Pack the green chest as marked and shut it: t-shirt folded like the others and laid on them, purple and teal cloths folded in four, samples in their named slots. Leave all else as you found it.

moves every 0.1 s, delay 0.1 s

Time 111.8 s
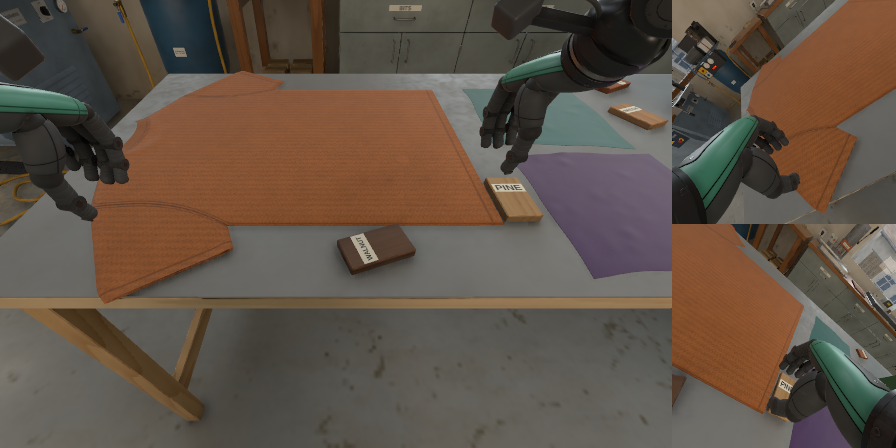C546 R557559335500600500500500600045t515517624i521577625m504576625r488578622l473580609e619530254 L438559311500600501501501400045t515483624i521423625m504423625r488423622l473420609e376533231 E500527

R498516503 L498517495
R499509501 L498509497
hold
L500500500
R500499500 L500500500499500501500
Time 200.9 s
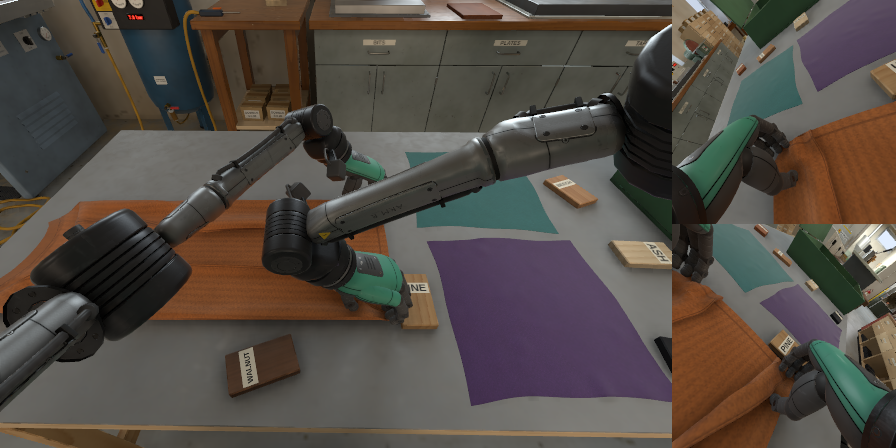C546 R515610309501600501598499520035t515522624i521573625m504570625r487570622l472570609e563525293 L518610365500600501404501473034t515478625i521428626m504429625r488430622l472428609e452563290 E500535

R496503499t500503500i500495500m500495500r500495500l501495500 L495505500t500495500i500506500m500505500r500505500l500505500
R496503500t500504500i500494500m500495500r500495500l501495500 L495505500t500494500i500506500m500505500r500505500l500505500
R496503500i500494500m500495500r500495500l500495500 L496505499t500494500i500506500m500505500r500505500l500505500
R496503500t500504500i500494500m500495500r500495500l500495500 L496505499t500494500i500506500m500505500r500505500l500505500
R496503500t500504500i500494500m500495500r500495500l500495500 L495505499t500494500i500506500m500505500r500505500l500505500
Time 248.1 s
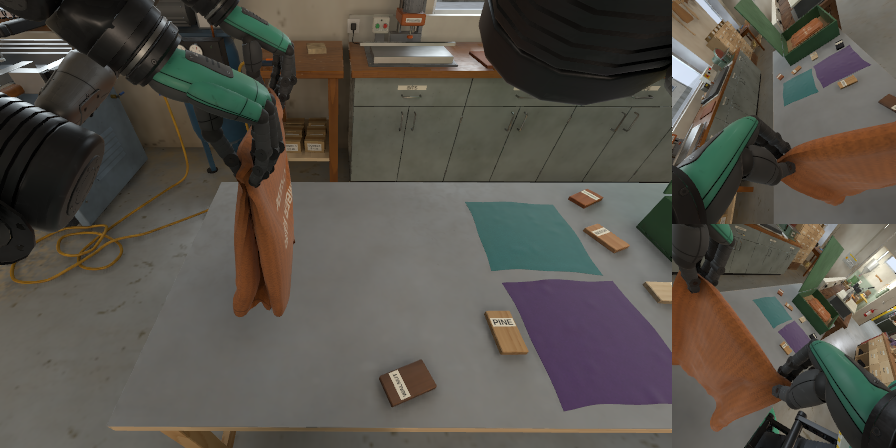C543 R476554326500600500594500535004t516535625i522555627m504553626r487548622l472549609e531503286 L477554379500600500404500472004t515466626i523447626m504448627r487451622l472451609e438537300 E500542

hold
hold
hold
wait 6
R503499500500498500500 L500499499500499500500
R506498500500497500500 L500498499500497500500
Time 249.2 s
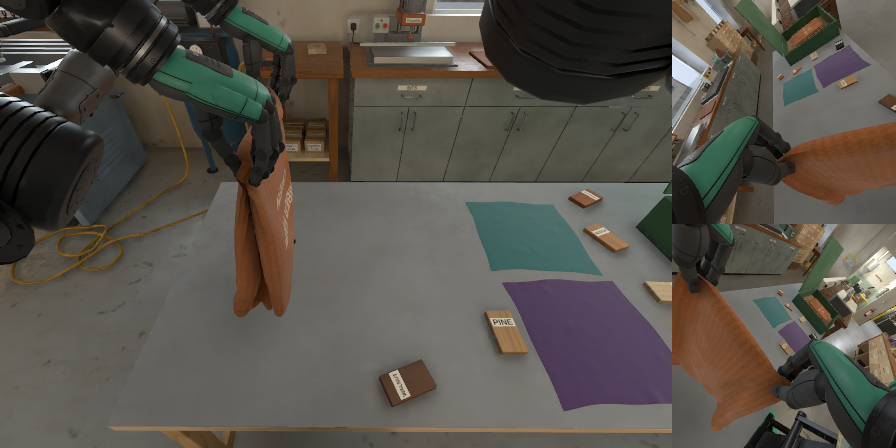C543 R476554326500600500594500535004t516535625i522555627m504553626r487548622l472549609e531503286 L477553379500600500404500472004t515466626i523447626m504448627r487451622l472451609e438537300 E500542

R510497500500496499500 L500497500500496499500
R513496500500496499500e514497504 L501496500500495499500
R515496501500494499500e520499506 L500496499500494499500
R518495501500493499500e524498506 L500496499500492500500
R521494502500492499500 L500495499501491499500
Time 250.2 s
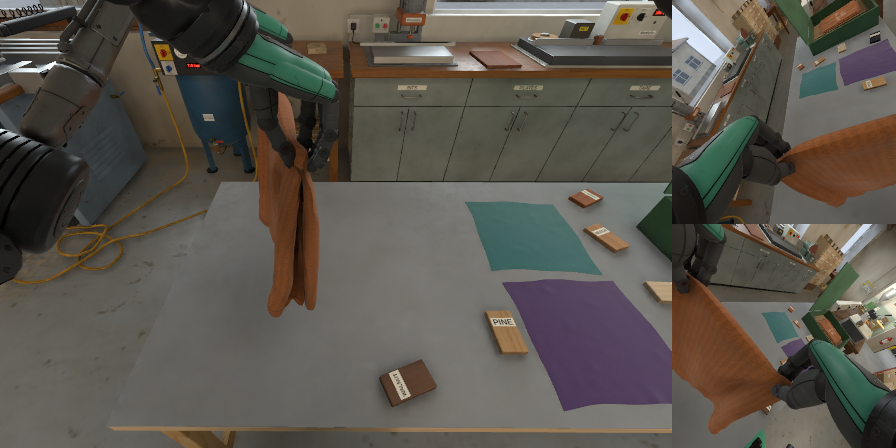C543 R493550327502600501583498555004t517535625i522555627m504553626r487548622l472549609e551496287 L477550378502600501414503450004t515466626i523447626m504448627r487451622l472451609e432543299 E500542

R526493505501489499500e529487489 L503493495501488499500
R526493506500488499500 L503492495500488499500
R525493507500488499500 L503493495500488499500
R525494507501489499500 L504493495501488499500
R525493507501489499500 L504493494501488499500
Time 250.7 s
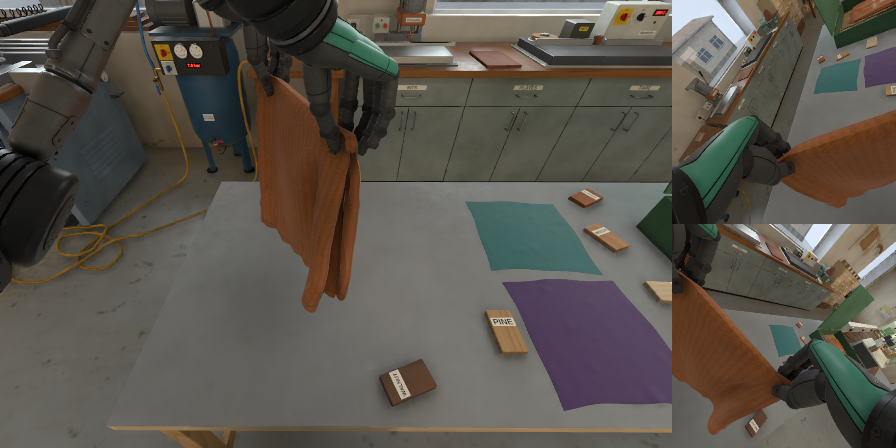C543 R506547330503600503570496571004t517535625i522555627m504553626r487548622l472549609e566491282 L479546376504600503426505433004t514466626i523447626m504448627r487451622l472451609e428546298 E500542

R525492508501489499500 L504493493501488500500
R524493508501489499500 L504493492501488500500
R524493509501489499500 L505493492501488499500
R524493509501489500500 L505493492501488499500
R523493510501489500500 L506493491501488500500
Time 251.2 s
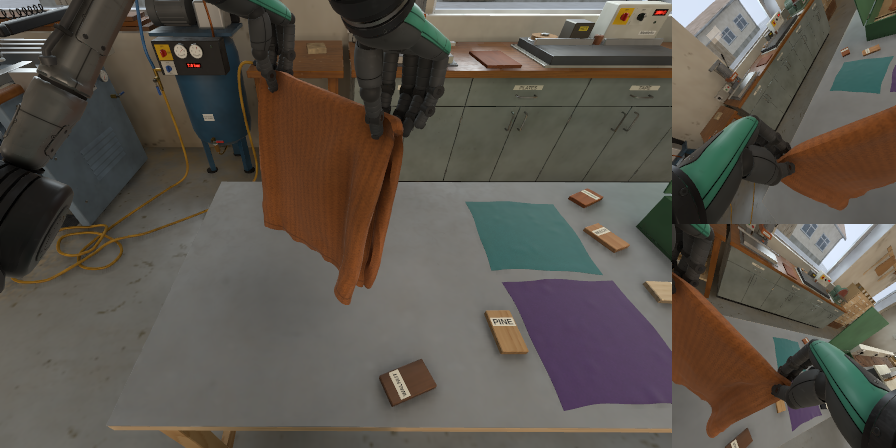C543 R518543335504600505555493583004t518535625i522555627m504553626r487548622l472549609e581492279 L481543373504600505442507419004t514466626i523447626m504448627r487451622l472451609e426548297 E500542

R523494510501489500500 L506493490501488500500
R522494511501488499500 L507493490501488500500
R521493511501488499500 L507493490501488499500
R521493511501489500500 L508492490501489499500
R521493511501489500500 L508492490501489500500
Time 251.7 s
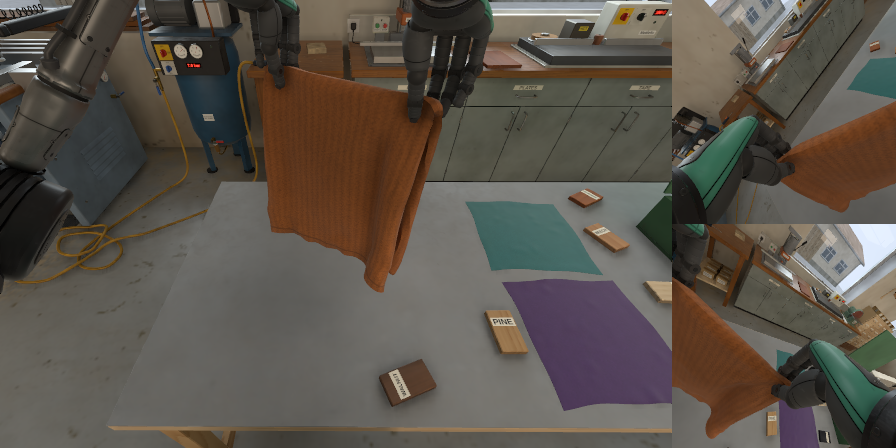C543 R529540340504600508537491592004t518535625i522555627m504553626r487547622l472549609e595496274 L484540369504600508460509409004t514466626i523447626m504448627r487451622l472451609e426549297 E500542

R520494512502489500500 L509493489501488500500
R519494512502489500500 L510493488501488500500
R519494512501489500500 L510493488501488500500
R519493513501488500500 L511493489501488500500
R518493513501489500500 L511493489501488500500
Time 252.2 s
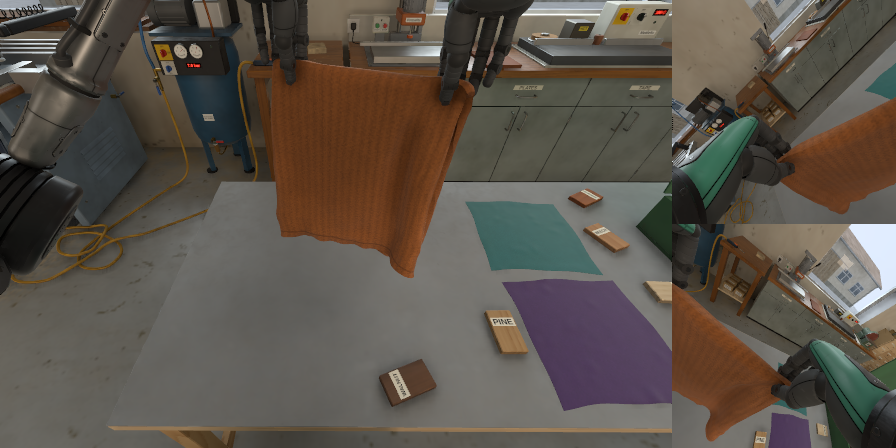C544 R539537347502599510519489598004t518535625i522555627m504553626r487547622l472549609e605501270 L488537363503599511479511403004t514466626i523447626m504448627r487451622l472451609e429547298 E500542

R516493512502489500500 L511493489501489500500
R514494511502490500500 L510494489501490501500e509490503
R512495510501491500500 L510495490501491501500
R511495509501493500500 L509494492501492500500
R509496507501494501500 L508496493500493500500
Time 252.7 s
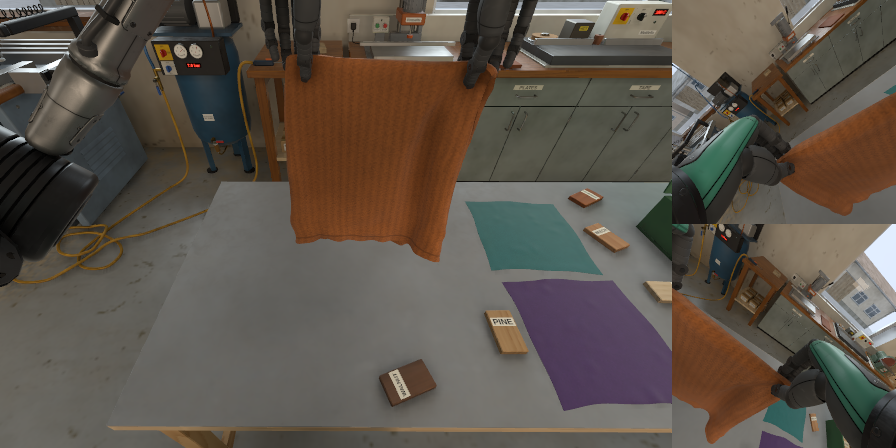C543 R547534353501599513501487599004t518535625i522555627m504553626r487547622l472549609e610506267 L494534358500599513498513401004t513466626i523447626m504448627r487451622l472451609e433544299 E500542

R507496506501494501500 L507496494500494500500e504491501
R505497505500495500500 L505497495501495500500e499491500
R504497504500497500500 L503497496e498491500
L501499497500498500500e499495500
L500499499
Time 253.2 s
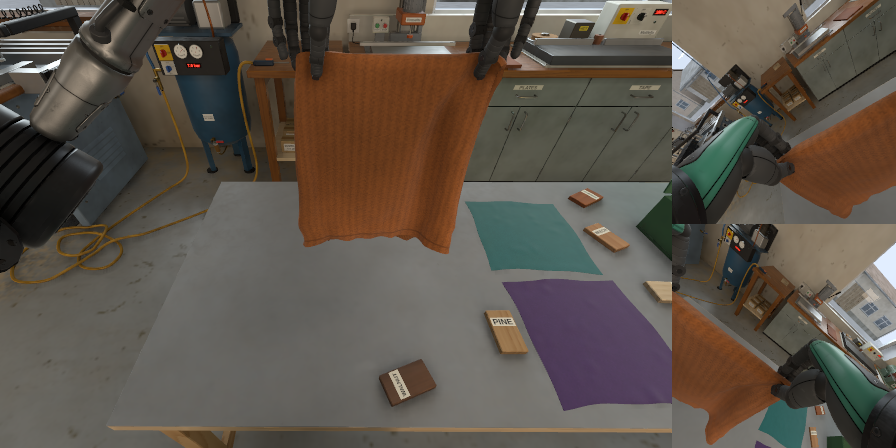C543 R550533356499599513492487599004t519535625i522555627m504553626r487547622l472549609e612508267 L497533356499599514507514401004t513466626i523447626m504448627r487451622l472451609e435540300 E500542

hold
hold
hold
hold
hold
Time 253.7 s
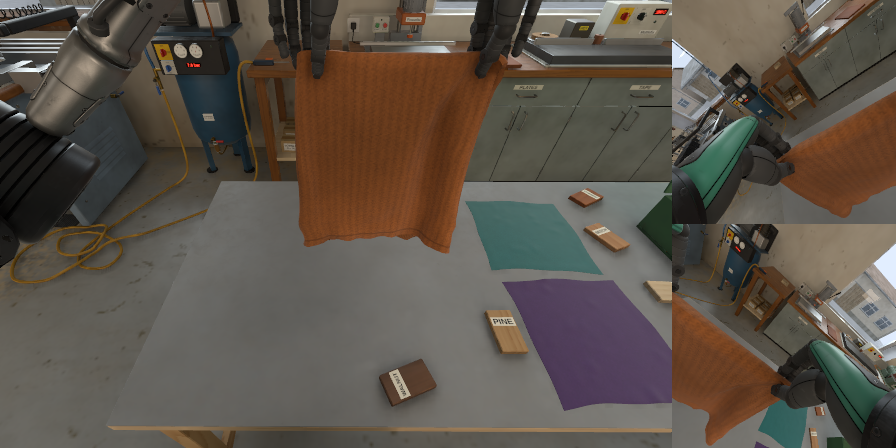C544 R550532356499599513492487599004t519535625i522555627m504553626r487547622l472549609e612508267 L497532355499599514508514401004t513466626i523447626m504448627r487451622l472451609e435539300 E500542

R500499499
hold
hold
hold
R500499500
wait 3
B500498500
B500496500
B500493500
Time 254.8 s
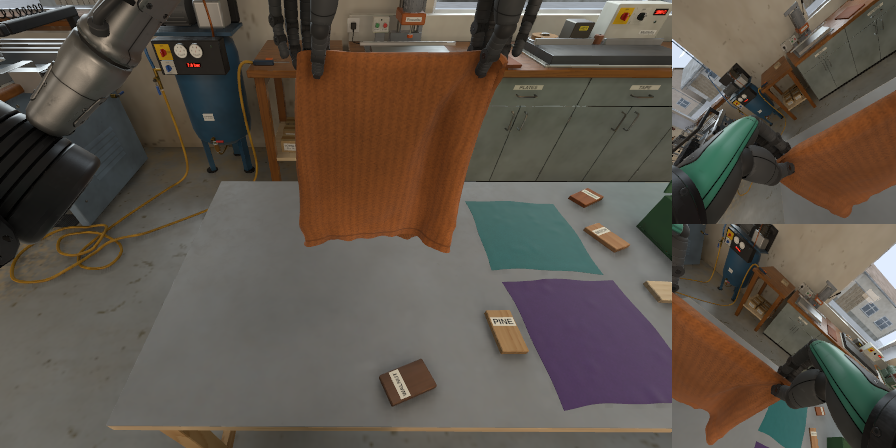C544 R550532356499599513492487599004t518535625i522555627m504553626r487547622l472549609e612508267 L497532355499599514508514401004t513466626i523447626m504448627r487451622l472451609e436539300 E500542

B499490500
B499486500
B499484500
B499481500
B499478500
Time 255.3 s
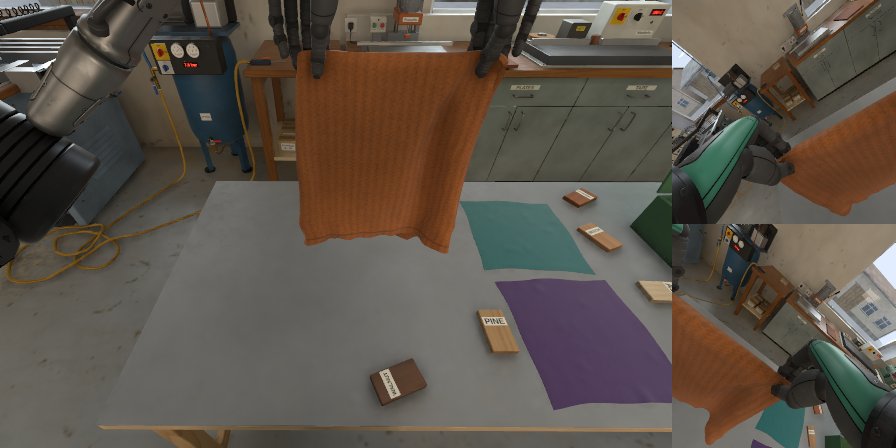C544 R550532356499599513492487599004t518535625i522555627m504553626r487547622l472549609e612508267 L497532355499599514508514401004t513466626i523447626m504448627r487451622l472451609e436539300 E500542

B499475500
B499473499
B498470499
B498467500
B498465500
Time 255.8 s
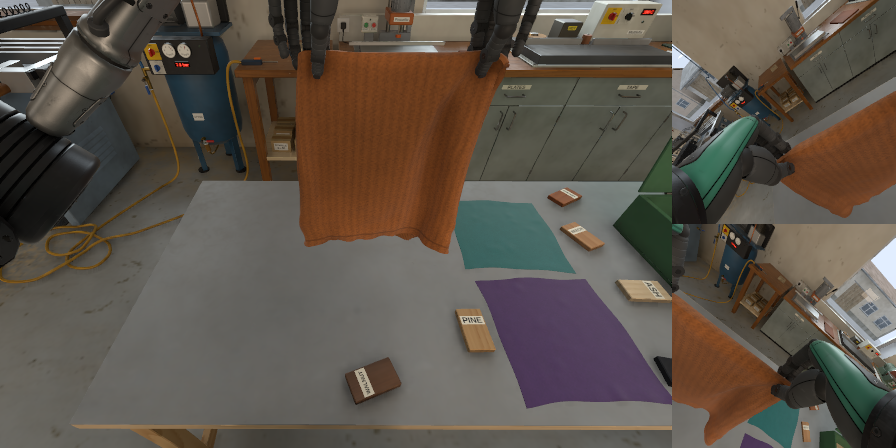C544 R550532356499599513492487599004t518535625i522555627m504553626r487547622l472549609e612508266 L497533355499599514508514401004t513466626i523447626m504448627r487451622l472451609e436539300 E500542

B499462500
B498460500
B498457500
B498456500
B498453500
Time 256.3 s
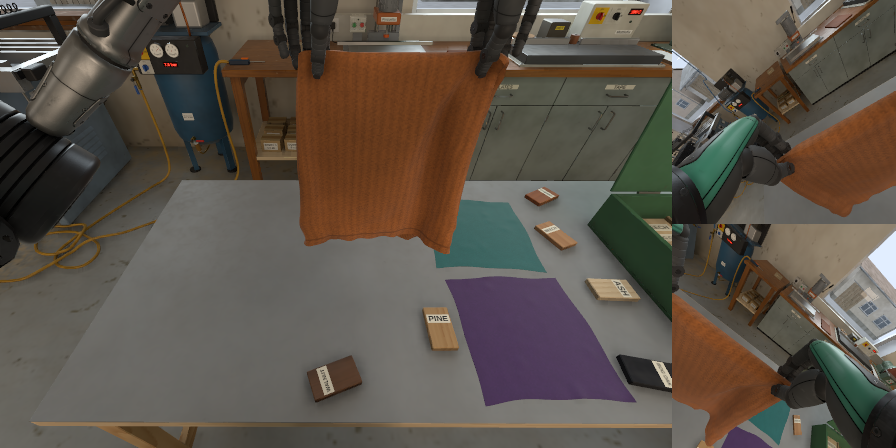C544 R550532356499599513492487599004t518535625i522555627m504553626r487547622l472549609e612508266 L497533355499599514508514401004t513466626i523447626m504448627r487451622l472451609e436539300 E500542

B498451500
B497449499
B497447499
B497446500
B498444500
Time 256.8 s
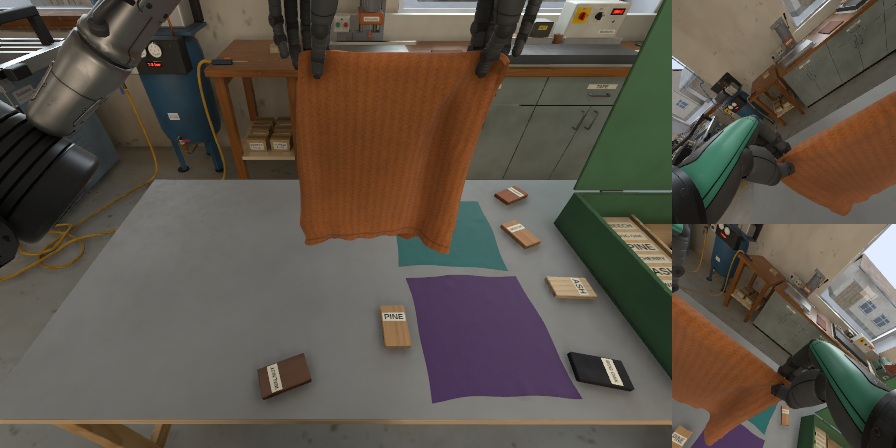C544 R550532356499599513492487599004t518535625i522555627m504553626r487547622l472549609e612508266 L497533355499599514508514401004t513466626i523447626m504448627r487451622l472451609e436539300 E500542

B497443500
B497441499
B497440500
B497439500
B497438500
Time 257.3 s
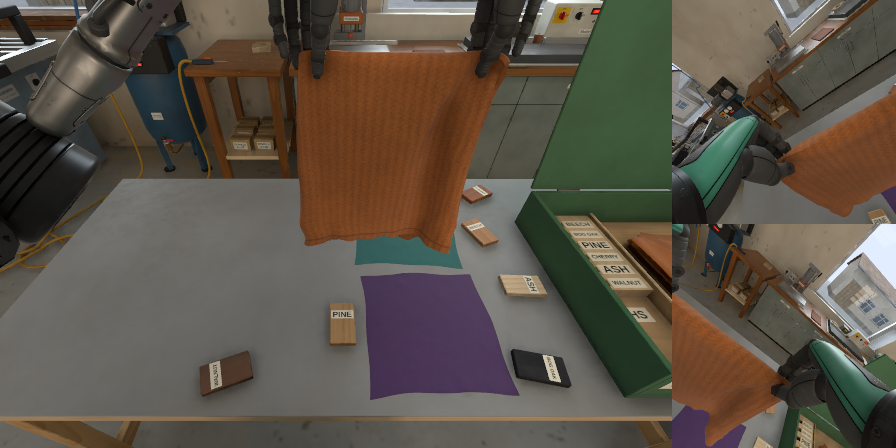C544 R550532356499599513492487599004t518535625i522555627m504553626r487547622l472549609e612508267 L497532355499599514508514401004t513466626i523447626m504448627r487451622l472451609e436539300 E500542

B497437499
B497436499
B497435500
B497435500
B497435500
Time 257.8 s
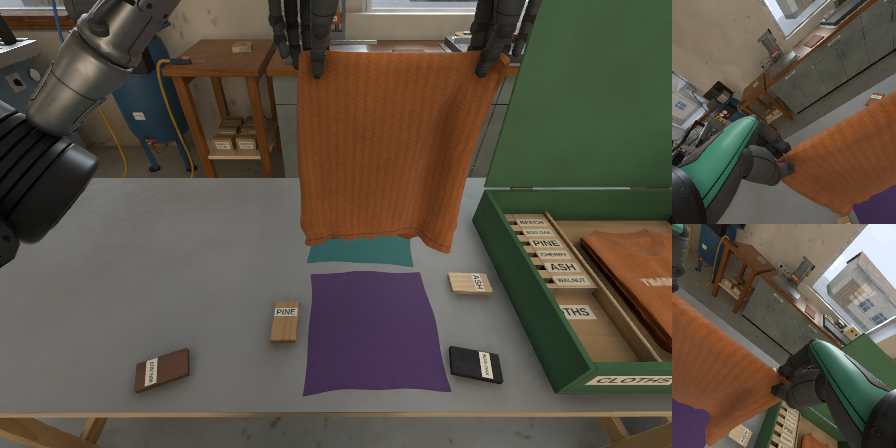C544 R550532356499599513492487599004t518535625i522555627m504553626r487547622l472549609e612508267 L497532355499599514508514401004t513466626i523447626m504448627r487451622l472451609e436539300 E500542

B497435499
B497435500
B497435500
B497435500
B497436499
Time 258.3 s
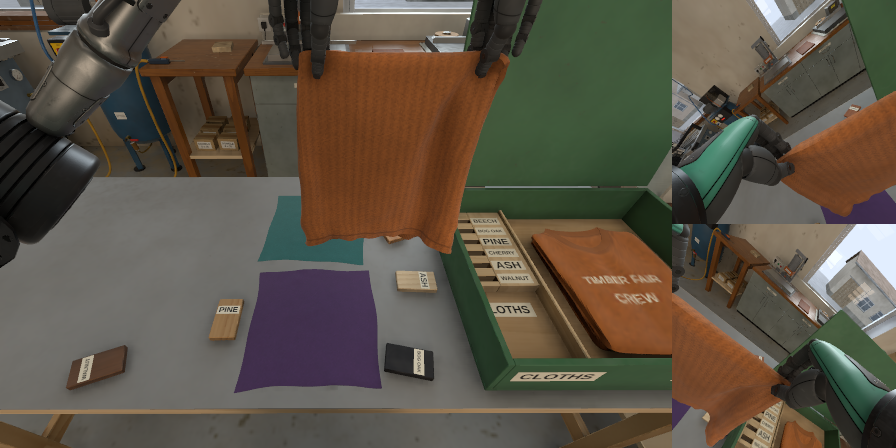C544 R550532356499599513492487599004t518535625i522555627m504553626r487547622l472549609e612508267 L497532355499599514508514401004t513466626i523447626m504448627r487451622l472451609e435539300 E500542

B496436499
B496437500
B497437500
B498439500
B497440499
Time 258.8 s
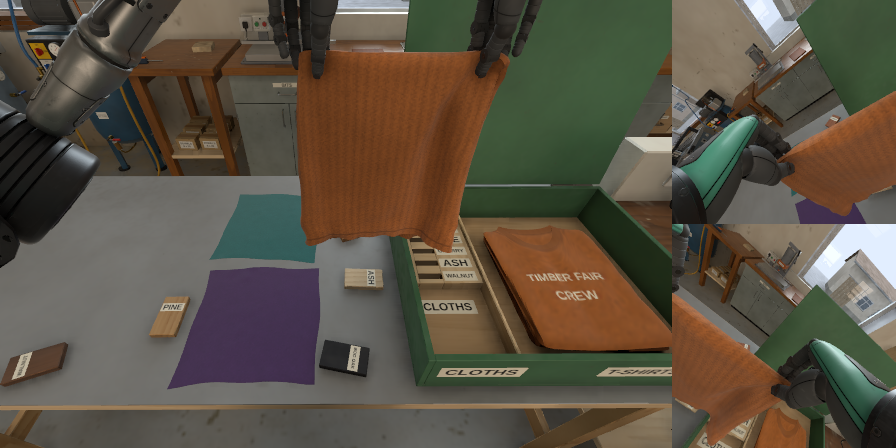C543 R550532356499599513492487599004t518535625i522555627m504553626r487547622l472549609e612508267 L497532355499599514508514401004t513466626i523447626m504448627r487451622l472451609e435539300 E500542

B497441500
B497442500
B497443500
B497445499
B498447500
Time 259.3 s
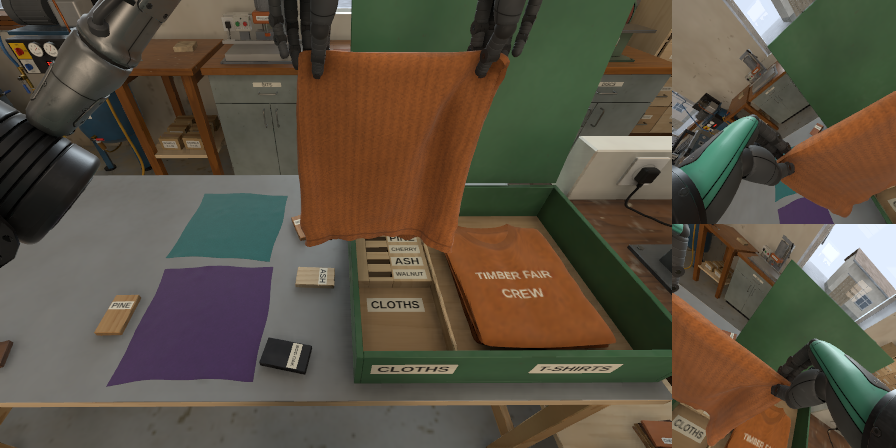C544 R550532356499599513492487599004t518535625i522555627m504553626r487547622l472549609e612508267 L497532355499599514508514401004t513466626i523447626m504448627r487451622l472451609e435539300 E500542

B498449500
B498450500
B497452499
B498455500
B498457500
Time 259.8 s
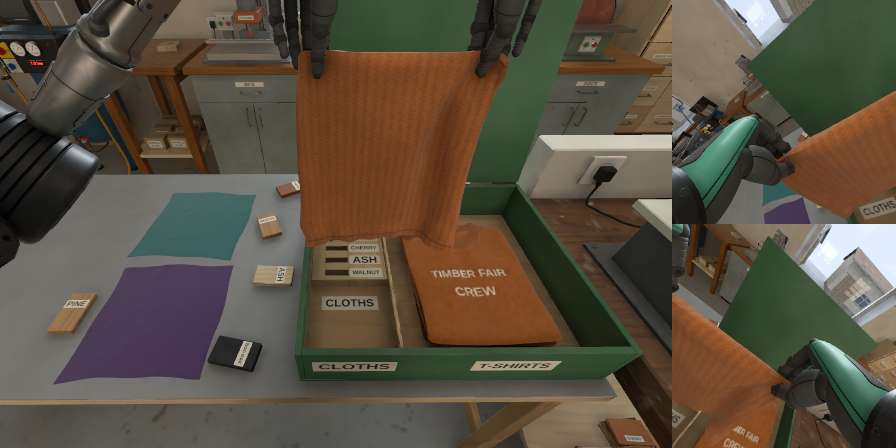C544 R550532356499599513492487599004t518535625i522555627m504553626r487547622l472549609e612508266 L497533355499599514508514401004t513466626i523447626m504448627r487451622l472451609e435539300 E500542

B498459500
B498461500
B498464500
B498467500
B498469499
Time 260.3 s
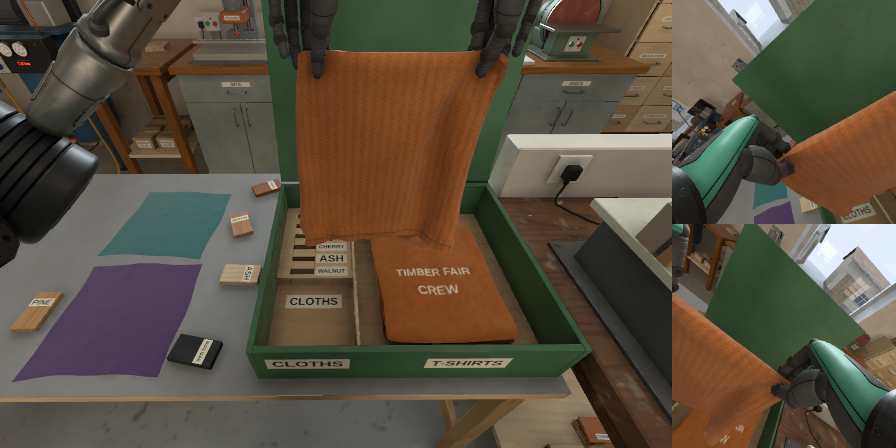C544 R550532356499599513492487599004t518535625i522555627m504553626r487547622l472549609e612508267 L497532355499599514508514401004t513466626i523447626m504448627r487451622l472451609e435539300 E500542

B499472500
B499474500
B499477500
B499480499
B499483500
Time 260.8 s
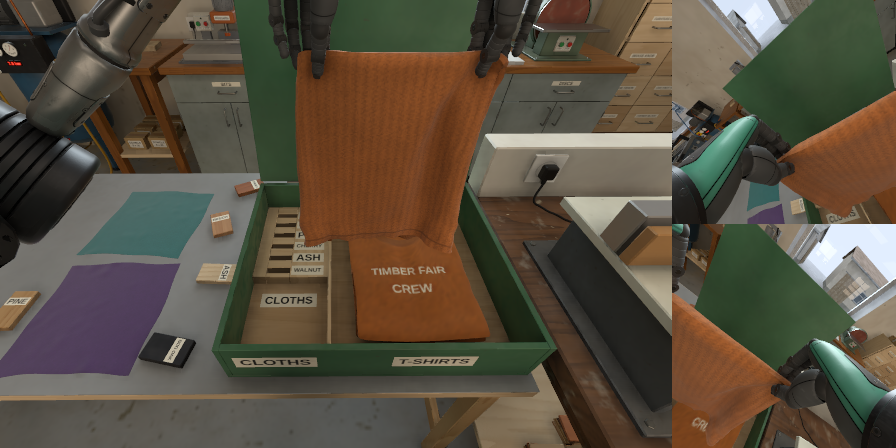C544 R550532356499599513492487599004t518535625i522555627m504553626r487547622l472549609e612508267 L497532355499599514508514401004t513466626i523447626m504448627r487451622l472451609e435539300 E500542

B499486500
B500489500
B500492500
B500495500
hold
